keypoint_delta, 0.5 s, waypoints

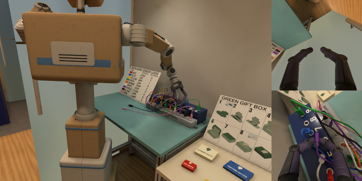R 349 405 1078, 30 81 -50, -95 24 -19, 8, tips 0 -12 146, 0 12 147. L -464 222 1188, -9 94 33, -97 -1 -24, 20, tips 0 18 146, 0 -18 147. Base. Camera 1352, 1 29 96, 100 -3 0

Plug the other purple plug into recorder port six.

R514478480466529533479523543t500509496i500485493 L500500500496500499504500501t500501500i500500499 B500500500
